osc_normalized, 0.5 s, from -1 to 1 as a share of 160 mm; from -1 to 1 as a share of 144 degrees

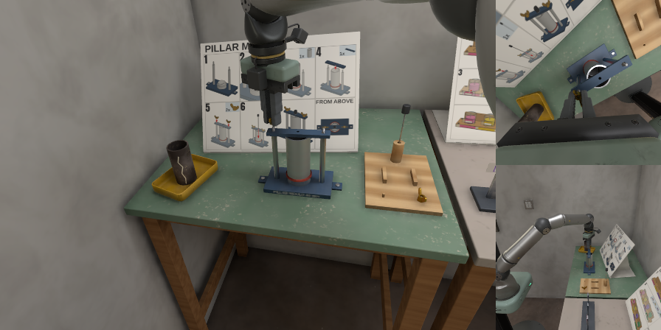R 571 365 170, 0 0 -100, -46 -89 0, 12. Camera 8 213 460, 77 30 -57, 29 -95 -11

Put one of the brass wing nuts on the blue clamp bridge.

[0.000, 0.005, -0.051, 0.000, 0.000, 0.000, 1.00]
